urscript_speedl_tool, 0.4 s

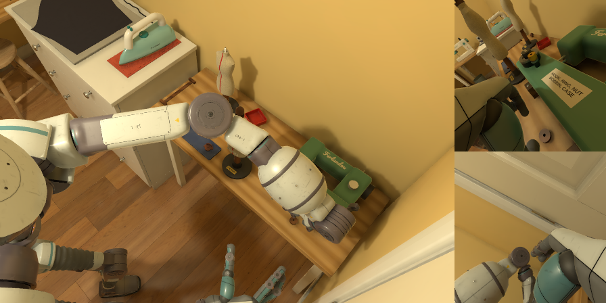R 75 908 219, 41 -12 90, 91 -1 -41, 119, tips 21 -14 152, 30 130 154, 6 130 155. L 240 1096 417, 1 100 1, 62 0 -78, 32, tips 24 -23 136, 23 -96 143, 8 -55 93. Base. Camera 1930, 0 85 53, 100 0 0

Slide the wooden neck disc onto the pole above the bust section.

speedl(in_tool([0.000, 0.000, 0.000, 0.00, 0.00, 0.00]), a=5) # right
rq_move(0) # right
set_thumb([0.000, 0.000, 0.000]) # right
set_index([0.000, 0.000, 0.000]) # right
set_middle([0.000, 0.000, 0.000]) # right
speedl(in_tool([0.005, 0.000, 0.039, 0.00, -0.05, -0.03]), a=5) # left
rq_move(202) # left
set_thumb([0.002, -0.008, -0.008]) # left
set_index([0.003, 0.007, -0.006]) # left
set_middle([0.000, 0.002, -0.002]) # left
set_base([0.000, 0.000, 0.000])
